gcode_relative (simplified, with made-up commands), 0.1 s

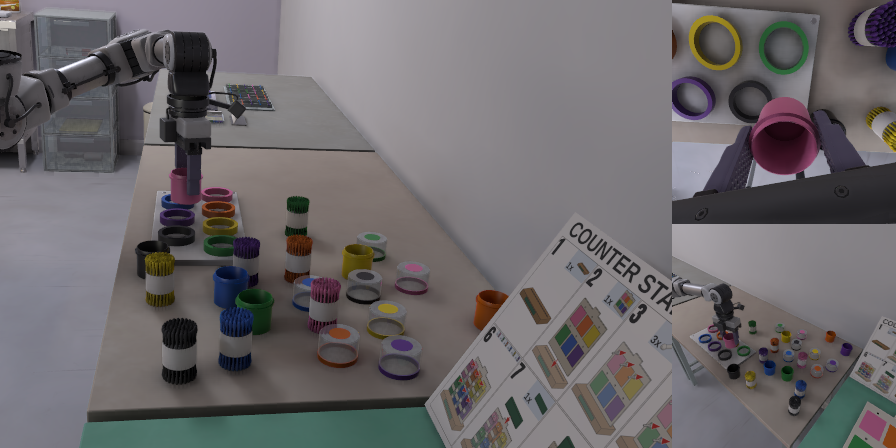R 560 -143 142, 0 -1 -100, 11 -99 1, 57. Base. Camera 327 -1337 544, 37 86 -36, 93 -37 8

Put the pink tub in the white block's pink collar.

G91 G1 X9.8 Y22.0 Z-1.2 A0.0 B0.0 C0.0 S56.0
